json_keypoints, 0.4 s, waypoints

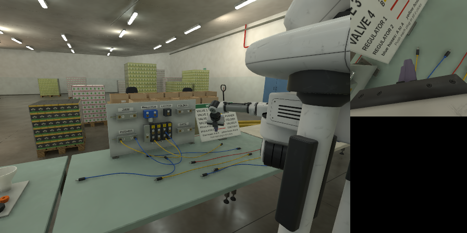R 857 -278 134, 38 -43 -82, -74 -67 0, 0. Base. Camera -26 490 475, 87 -44 -21, -44 -90 1
{"arm": {"points": [811.9, -227.2, 232.7, 864.6, -271.7, 134.0, 849.7, -285.0, 134.1]}, "base": [0.0, 0.0, 0.000]}

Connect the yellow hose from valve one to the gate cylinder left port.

{"arm": {"points": [831.0, -265.4, 142.9, 880.0, -317.1, 43.8, 839.4, -336.4, 43.9]}}
